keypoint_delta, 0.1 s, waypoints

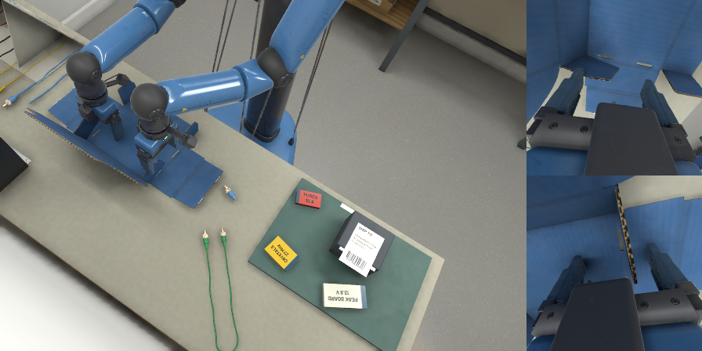R -331 918 569, -3 100 -6, -84 0 54, 92. L -153 850 451, -1 100 -1, 53 2 85, 85. Base. Camera 1754, 12 89 43, 99 -13 0

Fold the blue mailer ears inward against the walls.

R500514500504500497497500502 L496493495501498501506502508 B500500500
